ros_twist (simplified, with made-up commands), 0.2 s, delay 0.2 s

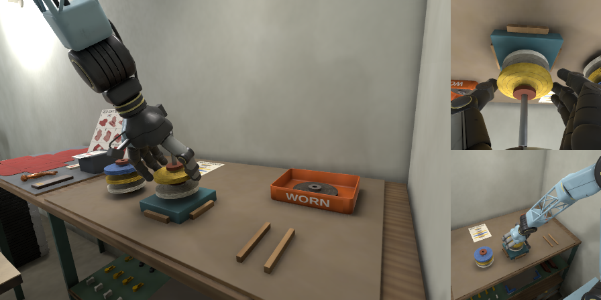R 627 112 110, 48 -1 -88, 2 100 0, 105, tips 0 -67 176, 30 70 178, 0 61 178, -30 68 179. Base. Camera 230 -311 278, 81 54 -22, 54 -84 -7

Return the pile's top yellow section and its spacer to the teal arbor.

twist: {linear: {x: 0.001, y: -0.002, z: -0.003}, angular: {x: 0.00, y: 0.00, z: 0.00}}
gripper: {position: 0.090}
thumb: {thumb_x: 0.000, thumb_y: 0.000, thumb_z: 0.000}
index: {index_x: 0.000, index_y: 0.000, index_z: 0.000}
middle: {middle_x: 0.000, middle_y: 0.000, middle_z: 0.000}
ring: {ring_x: 0.000, ring_y: 0.000, ring_z: 0.000}
cmd_vel: {linear: {x: 0.000, y: 0.000}, angular: {z: 0.00}}
